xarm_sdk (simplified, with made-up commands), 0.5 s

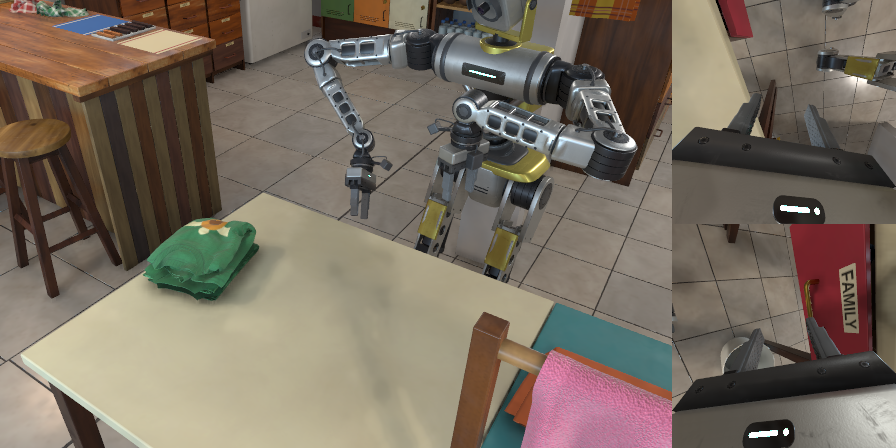R 332 -204 770, 53 37 -76, 79 10 60, 60. L 346 97 970, 0 0 -100, -96 27 0, 62. Base. Camera 1413 631 1659, -63 -54 -56, -65 76 1
right.set_servo_cartesian([331.6, -203.9, 770.2, 141.9, -14.0, 108.2])
right.set_gripper_position(461)
left.set_servo_cartesian([346.4, 96.9, 969.9, 179.9, -0.1, -105.7])
left.set_gripper_position(476)
base.move(0.0, 0.0, 0.0)

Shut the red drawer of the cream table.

right.set_servo_cartesian([301.2, -210.1, 777.9, 142.0, -14.1, 108.2])
left.set_servo_cartesian([346.1, 96.8, 969.7, 179.9, 0.0, -105.7])
base.move(0.1, 0.0, 0.0)
